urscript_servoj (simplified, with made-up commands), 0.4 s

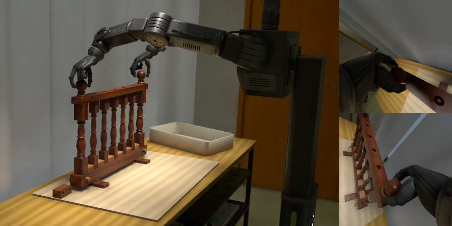R joints 93 31 -95 42 115 -59 -36, 710 -237 423, 0 0 -100, 74 67 0, 49, tips 13 9 104, 20 70 106, 5 70 105, -8 33 54, -18 33 48. L joints 105 16 -124 48 83 -78 94, 703 256 424, 0 0 -100, -47 -88 0, 49, tips 13 -8 105, 20 -70 105, 5 -70 106, -8 -34 55, -18 -33 50. Torso joints 926. Base. Camera -314 1681 658, 40 -90 -19, -91 -42 4
right: servoj([1.6313, 0.5333, -1.6595, 0.7398, 2.0133, -1.0219, -0.6316])
right: rq_move(100)
right: set_thumb([0.013, 0.009, 0.104])
right: set_index([0.020, 0.070, 0.106])
right: set_middle([0.005, 0.070, 0.105])
right: set_ring([-0.008, 0.033, 0.054])
right: set_little([-0.018, 0.033, 0.048])
left: servoj([1.8289, 0.2853, -2.1719, 0.8418, 1.4528, -1.3611, 1.6433])
left: rq_move(101)
left: set_thumb([0.013, -0.008, 0.105])
left: set_index([0.020, -0.070, 0.105])
left: set_middle([0.005, -0.070, 0.106])
left: set_ring([-0.008, -0.034, 0.055])
left: set_little([-0.018, -0.033, 0.050])
set_torso([0.926])
set_base([0.000, 0.000, 0.0000])

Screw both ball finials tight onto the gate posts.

right: servoj([1.6278, 0.5269, -1.6545, 0.7256, 2.0190, -1.0288, -0.6483])
right: rq_move(106)
right: set_thumb([0.013, 0.011, 0.104])
right: set_index([0.020, 0.068, 0.106])
right: set_middle([0.005, 0.068, 0.105])
right: set_ring([-0.008, 0.033, 0.055])
right: set_little([-0.018, 0.033, 0.049])
left: servoj([1.8211, 0.2729, -2.1706, 0.8167, 1.4612, -1.3705, 1.6352])
left: rq_move(108)
left: set_thumb([0.013, -0.011, 0.105])
left: set_index([0.020, -0.067, 0.105])
left: set_middle([0.005, -0.067, 0.106])
left: set_ring([-0.009, -0.034, 0.055])
left: set_little([-0.017, -0.033, 0.050])
set_base([0.000, 0.000, -0.0003])
